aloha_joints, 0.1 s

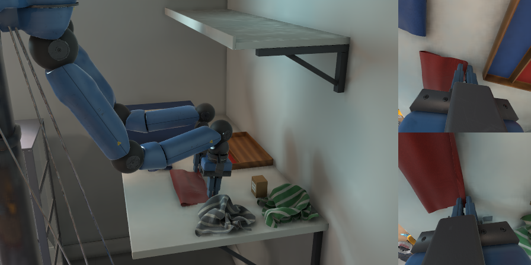R joints -12 20 79 2 -106 -73, 522 -111 23, -12 1 -99, 99 -8 -13, 10. L joints -14 24 74 1 -105 101, 534 94 22, -13 1 -99, 99 -7 -13, 10. Torso joints 692. Base. Camera 115 -1287 709, 28 90 -35, 95 -30 -1
[-0.251, 0.410, 1.294, 0.023, -1.830, 1.755, 0.11, -0.217, 0.358, 1.378, 0.035, -1.856, -1.270, 0.11, 0.692, 0.000, 0.000, 0.000]

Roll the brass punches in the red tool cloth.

[-0.249, 0.410, 1.293, 0.027, -1.820, 1.754, 0.17, -0.216, 0.361, 1.375, 0.036, -1.848, -1.270, 0.17, 0.692, 0.000, 0.000, 0.000]
